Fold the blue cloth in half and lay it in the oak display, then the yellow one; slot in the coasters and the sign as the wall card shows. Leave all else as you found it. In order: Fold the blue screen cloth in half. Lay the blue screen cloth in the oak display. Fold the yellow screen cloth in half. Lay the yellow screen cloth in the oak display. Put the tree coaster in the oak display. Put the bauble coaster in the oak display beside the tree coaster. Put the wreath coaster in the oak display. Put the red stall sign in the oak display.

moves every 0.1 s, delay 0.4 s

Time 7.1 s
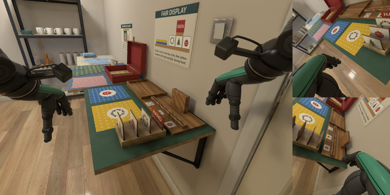C526 R553546332500600500493500600096t515488623i521606624m504606625r487607622l472604602e615543267 L443558335500600499507499400096t515512623i521394624m504394625r488393622l472396602e391552259 E496509

hold
R500496499 L500496499
R500489498e496497501 L500489499501500500500e504497500
R500481498501500500500e494491499 L500481499e507491498
R500475498e493484497 L500474498e509483497
R500472498e492482498 L500471497e509480498
R500474499e493481498 L500473499e508480498
R500478500e495482497 L500479501e507481497
R500481501e495483496 L500481501e506482496
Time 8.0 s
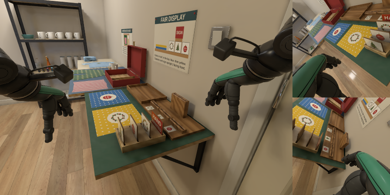C524 R553546335500600501493499600096t515488623i521606624m504606625r487607622l472604602e613547270 L442558337500600500507500400096t515512623i521394624m504394625r488393622l472396602e392556262 E496509

R500481500e496482496 L501480500e506481495
R500479500e496481496 L500479500e506481495
R500479500e495481496 L500479500e506481496
R500481500e495483496 L500481500e506482496
R500482501e494484497 L499482501e506483496
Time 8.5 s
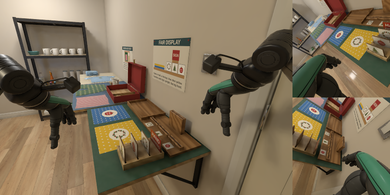C521 R552548342500600501493499600096t515488623i521606624m504606625r487607622l472604602e609552277 L442560344500600500507500400096t515512623i521394624m504394625r488393622l472396602e396561268 E496509

R500484501e494485497 L500484501e507485496
R500488501499500500500e495487496 L500488501e507486495
Re495494497 L500495500499500500500e506494497
R500500501 L500500500e504501499
hold
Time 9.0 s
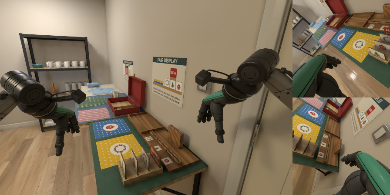C517 R552551349500600501493499600096t515488623i521606624m504606625r487607622l472604602e606556282 L441564351500600500507500400096t515512623i521394624m504394625r488393622l472396602e399565272 E496509

hold
hold
hold
B501502499
B502507496
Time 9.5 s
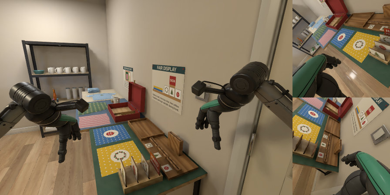C516 R552556352500600500492500600096t515488623i521606624m504606625r487607622l472604602e604559283 L441568354500600499507499400096t515512623i521394624m504394625r488393622l472396602e401568273 E496509

B504514492
B507521488
B509528485
B511534481
B513540477
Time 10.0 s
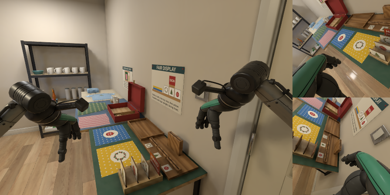C516 R551555352500600500492500600096t515488623i521606624m504606625r487607622l472604602e604559284 L441568354500600499507499400096t515512623i521394624m504394625r488393622l472396602e401568273 E496509

B515545474
B517550471
B519555469
B521560467
B522563465
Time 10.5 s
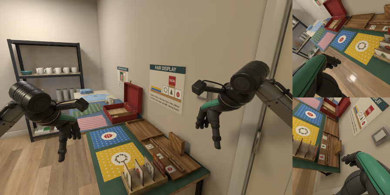C516 R551555352500600500492500600096t515488623i521606624m504606625r487607622l472604602e606559284 L441568354500600499507499400096t515512623i521394624m504394625r488393622l472396602e403568272 E496509

B523565462
B523567461
B524569460
B524571460
B525571460
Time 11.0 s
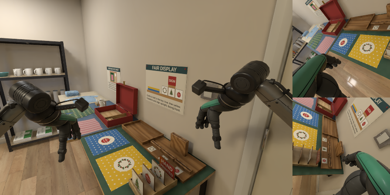C516 R552555352500600500492500600096t515488623i521606624m504606625r487607622l472604602e607559284 L441568354500600499507499400096t515512623i521394624m504394625r488393622l472396602e404568271 E496509

B525570461
B524569461
B523567461
B522564463
B521562465
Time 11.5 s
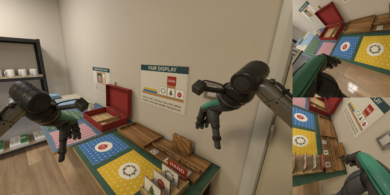C516 R552555352500600500492500600096t515488623i521606624m504606625r487607622l472604602e607559284 L441568354500600499507499400096t515512623i521394624m504394625r488393622l472396602e405568271 E496509

B520558467
B519554469
B517549473
B514544475
B512538478
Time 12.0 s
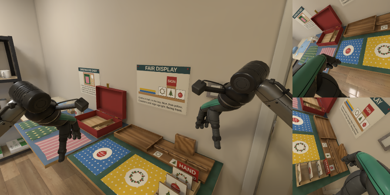C516 R551555352500600500492500600096t515488623i521606624m504606625r487607622l472604602e607559284 L441568354500600499507499400096t515512623i521394624m504394625r488393622l472396602e404568272 E496509

B511532482
B509526486
B506519489
B504512493
hold
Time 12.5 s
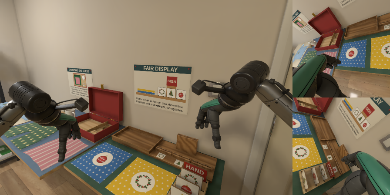C516 R552555352500600500492500600096t515488623i521606624m504606625r487607622l472604602e606559284 L441568354500600499507499400096t515512623i521394624m504394625r488393622l472396602e403568272 E496509

B501504498
B502508495
B504515492
B507522489
B509529485
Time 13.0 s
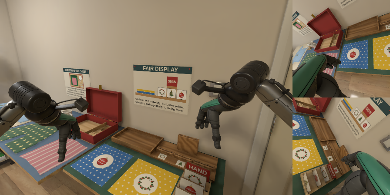C516 R552555352500600500492500600096t515488623i521606624m504606625r487607622l472604602e605559283 L441568354500600499507499400096t515512623i521394624m504394625r488393622l472396602e402567273 E496509

B511535482
B513540479
B515545476
B516550473
B518555470
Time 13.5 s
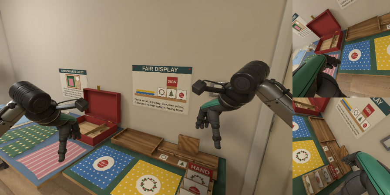C516 R551555352500600500492500600096t515488623i521606624m504606625r487607622l472604602e606559284 L441568354500600499507499400096t515512623i521394624m504394625r488393622l472396602e403568272 E496509

B520560468
B521563467
B522566465
B523568464
B524570463
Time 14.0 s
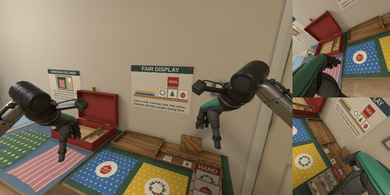C516 R551555352500600500492500600096t515488623i521606624m504606625r487607622l472604602e606559284 L441567354500600499507499400096t515512623i521394624m504394625r488393622l472396602e403568272 E496509

B524570463
B524571462
B524571462
B524570463
B523567464
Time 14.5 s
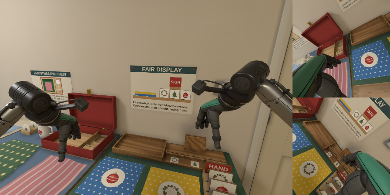C516 R551555352500600500492500600096t515488623i521606624m504606625r487607622l472604602e607559284 L441568354500600499507499400096t515512623i521394624m504394625r488393622l472396602e404568271 E496509

B522565465
B521563466
B519560468
B518555471
B517551474
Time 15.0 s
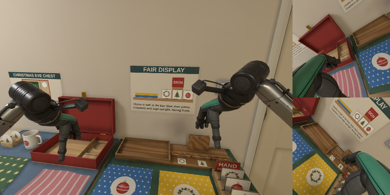C516 R552555352500600500492500600096t515488623i521606624m504606625r487607622l472604602e607559284 L441568354500600499507499400096t515512623i521394624m504394625r488393622l472396602e404568271 E496509

B515546476
B513540478
B511534481
B509529485
B507522489
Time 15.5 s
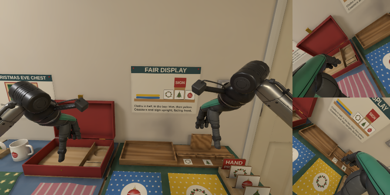C516 R552555352500600500492500600096t515488623i521606624m504606625r487607622l472604602e607559284 L441568354500600499507499400096t515512623i521394624m504394625r488393622l472396602e404568272 E496509

B505515492
B502509495
hold
hold
hold
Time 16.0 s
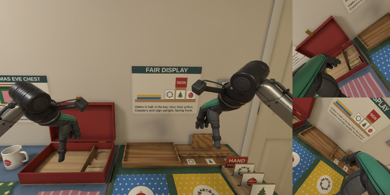C516 R552555352500600500492500600096t515488623i521606624m504606625r487607622l472604602e606559283 L441568354500600499507499400096t515512623i521394624m504394625r488393622l472396602e403568273 E496509

hold
hold
hold
hold
hold
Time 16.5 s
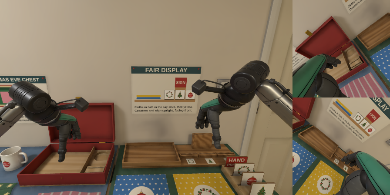C516 R551555352500600500492500600096t515488623i521606624m504606625r487607622l472604602e604559284 L441568354500600499507499400096t515512623i521394624m504394625r488393622l472396602e401568274 E496509

E500507
E499530
E497561
E496586
E495594
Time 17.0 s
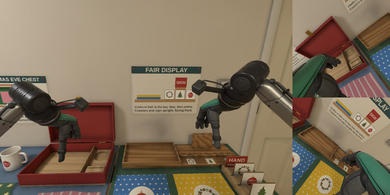C516 R551555352500600500492500600096t515488623i521606624m504606625r487607622l472604602e604559283 L441568354500600499507499400096t515512623i521394624m504394625r488393622l472396602e401568274 E496509

E496578
hold
hold
hold
hold
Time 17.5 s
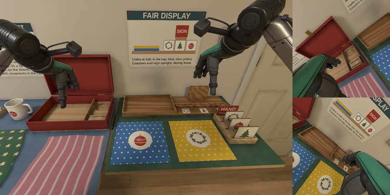C536 R549548355500600500491500600096t515488623i521606624m504606625r487607622l472604602e603552287 L439560355500600499509499400096t515512623i521394624m504394625r488393622l472396602e400560274 E495529

hold
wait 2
R495511495503499501500 L507509495503501499500
R489524491506498502500 L515520490507503499500
R484537486509497503500 L523530485510504499500
R481544483512497504500 L528535482512505498500
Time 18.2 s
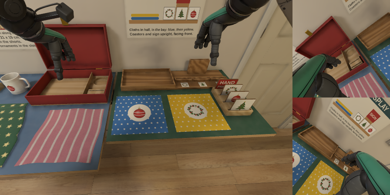C543 R548546356500600500490500600096t515488623i521606624m504606625r487607622l472604602e603549289 L438558356500600499509499400096t515512623i521394624m504394625r488393622l472396602e400558275 E494535

R479549482513496504500 L530538480513506498500
R479549482512496504500 L530539480513506498500
R479549482512496504500 L530539481513506497500
R478550482512496504500 L529540481513506497500
R478550482513496504500 L530540481513506498500
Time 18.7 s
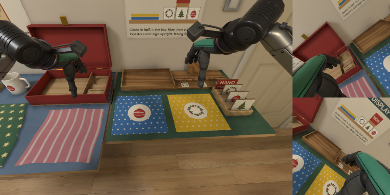C543 R541562351495599515486484598096t515488623i521606624m504606625r487607622l472604602e609558280 L448572350503599515503515401096t515512623i521394624m504394625r488393622l472396602e397567265 E494535

R478550481513496504500e503518473 L530540481513506498500
R479550481512495504500e499520473 L530539481513506497500
R480550483512495504500e494525473 L528540481512505497500
R482549485511496503500e490527474 L525540484511505498500
R485547488509497502500e487525476 L520540489509504499500e514517476
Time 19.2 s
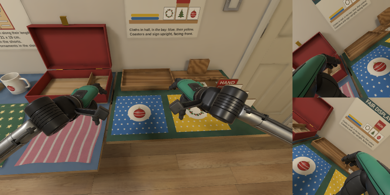C543 R529588342486592536481462590096t515488623i521606624m504606625r487607622l472604602e615569263 L464592340509592538494538408096t515512623i521394624m504394625r488393622l472396602e395580248 E494535

R490543494506498502500e487521481 L513539494506503499500e514513481
R495540498503499501500e488517486 L507538498503501499500e513511486
R498534501e489513491 L502533501501500500500
R500527502 L500527503
R500516502 L500516502
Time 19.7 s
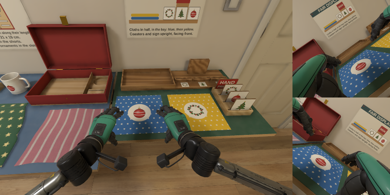C543 R519613335477583551478444580096t515488623i521606624m504606625r487607622l472604602e611581250 L478613333517583553487556418096t515512623i521394624m504394625r488393622l472396602e401590232 E494535

hold
hold
hold
hold
hold
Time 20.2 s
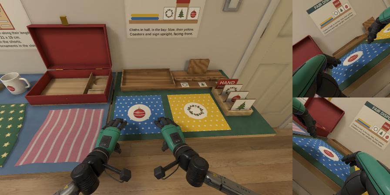C543 R518627335477582553478443579096t515488623i521606624m504606625r487607622l472604602e606587245 L479627333517582555487557419096t515512623i521394624m504394625r488393622l472396602e406594227 E494535

L499499501
R500499501 L499498501
hold
R500499500
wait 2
R498508505 L499511505
R496516510 L498521510
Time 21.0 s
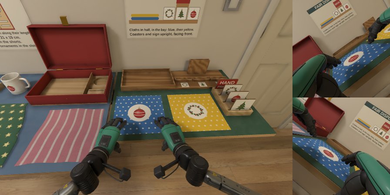C543 R518627336477582553478443579096t515488623i521606624m504606625r487607622l472604602e606587245 L479626333517582555487557419096t515512623i521394624m504394625r488393622l472396602e406594228 E494535

R496520510 L498525511
R497519507 L498522508
R498517503 L499519503
R500513501 L499514501
R501508500 L499509500
hold
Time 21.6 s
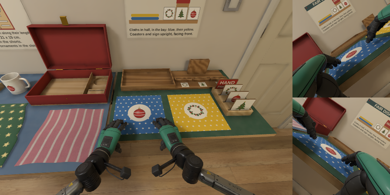C543 R517633339477582553478443579096t515488623i521606624m504606625r487607622l472604602e602590246 L478635337517582555487557419096t515512623i521394624m504394625r488393622l472396602e409596228 E494535

R500505501m500496501 L500506501499500500500m500504502
Ri500497501 Li500502501
Rm500495502 Li500503501m500505502
Ri500496501m500494502 Lm500506502r500502501
R500505499r500498501 L500506499m500507502
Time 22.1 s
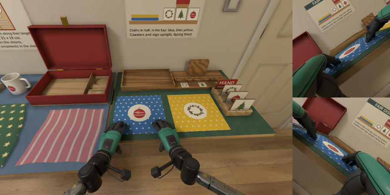C543 R516637340477581554479442578096t515488623i521608623m504610624r487608621l472604602e599593245 L478638338518581556487558420096t515512623i521392624m504390624r487392621l472396602e413598227 E494535

R501506498m500493502 L500507498i500503501
R501507496i500496502r500499500 L500507497m500508502
R501507495m501491502r500498500 L500507496i500504502m500509502
R500506494i500494502 L500507494m500510502r500503500
R500506493m501488502e504497501 L501507493i499505502m500512502e495498500
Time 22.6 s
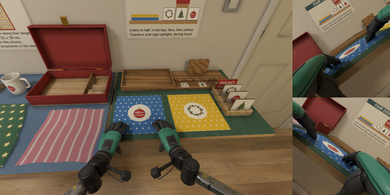C543 R516637340477581554479441578096t515488623i521607623m504610624r487608621l472604602e599593245 L478638338518580557487559420096t515512623i521393624m504390625r487392622l472396602e413599226 E494535

R500506492i500493502m501486502r500496501 L501506492i499506502m500513502r500504501
R501506492i500492503m501485503 L500506492m501515502r501505501
R501506491m501484503r501495502 L500506492i500507502m501516502
R501506491i500491503m501483503 L500506492i501508503m501517502
R500506492i499490503m500482502 L501507491m501517502r500505502
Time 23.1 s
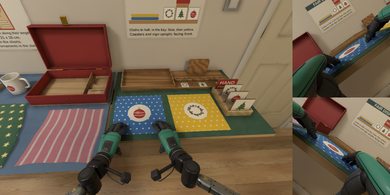C543 R516637338477581554479441578096t515488623i521609623m504612624r487609621l472604602e600593243 L478639336518580557487559420096t515512623i521392623m503388624r487391621l472396602e413599225 E494535

R500506492m500482502r500495501 L501507491m501517502
R500507491m500481502 L501507491i501508503m500518502
R501507490i500491503 L501507491i501508503m500519502
R501507490m501481502 L501507491i501509503r500505502
R501507491i501490503m501480502 L500507491m501520502r500505501
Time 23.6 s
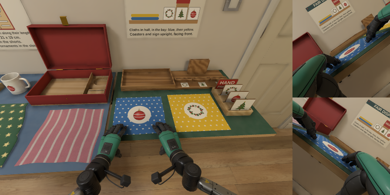C543 R517637336477580555479441578096t515488623i521607624m504610625r488607622l472604602e601592242 L478638334518580557487559421096t515512623i521392623m504390624r488392621l472396602e412598223 E494535

R501507491 L500508491r500505501
R501508491m501480501 L501508491
R500508490m501480501 L501508490m500519502
R500508490i500490502r500498501 L501508490m500520502
R501508490m501480501 L501508490
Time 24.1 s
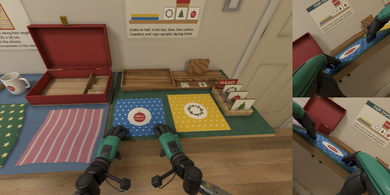C543 R517636334477580555479441578096t515488623i521606624m504609625r488606622l472604602e601592241 L478638332518580557487559421096t515512623i521394624m504392625r488394622l472396602e412598221 E494535

R501508490i500489503 L501508490r500503501
R501508490i500488503m501479501 L501509490i500508502m500520502
R501508490i500487503r500498501 L500509490m501521502
R501509490i500486503 L501509490
R500509490m500480502r500499500 L501509490i500507502r500502500
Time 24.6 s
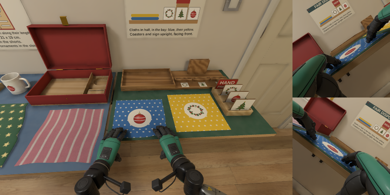C543 R517636331477580555479441578096t515488623i521605624m504608625r488606622l472604602e602592239 L478638329518580557487560421096t515512623i521395624m504392625r488394622l472396602e412598219 E494535

R500509490r500499500 L501509490i500506502
R501509489 L501509490r500501500
R501509489 L501509490
R501509490r500500499 L500509489i500506502m500521501r500500501
R501509490 L500509490m500522501
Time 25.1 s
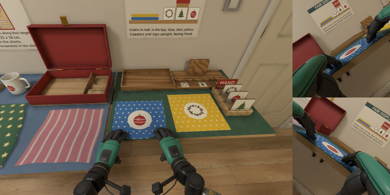C543 R517636329477580555479440578096t515488623i521605624m504607625r488606622l472604602e602591238 L478638327518580558487560421096t515512623i521396625m504393625r488395622l472396602e412598217 E494535

R501509489r500501500 L501509490
R501509489m500479502 L501509490i500505502r500501500
R500509490 L500509490m501523501
R500509490 L500508490
R500509489m501478502 L501508490m501524501r500501500
